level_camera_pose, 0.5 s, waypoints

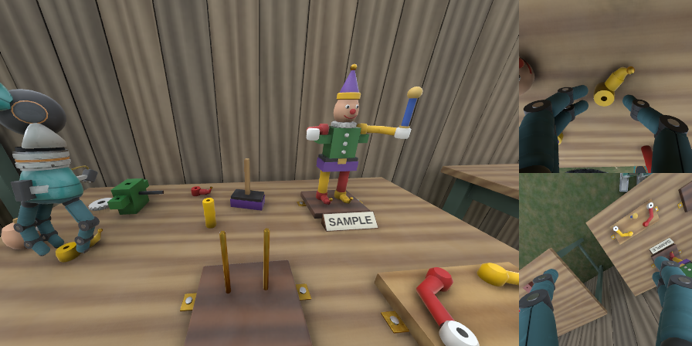R 480 -164 135, 0 100 0, -91 0 42, 126, tips 0 -75 146, 12 74 147, -12 74 147. L -366 248 253, -1 98 -18, 100 0 -4, 47, tips 0 32 145, 12 -31 146, -12 -31 146. Base. Head 25 22. Camera 1058, 0 38 93, 100 0 0
R620459284500600500409500542126t500500500i500500500m500500500 L408562313499598482600500496047t500500500i500500500m500500500 B500500500 E500500

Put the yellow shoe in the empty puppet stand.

L408564313499598483600500496037t500495500i500505500m500505500 E499500
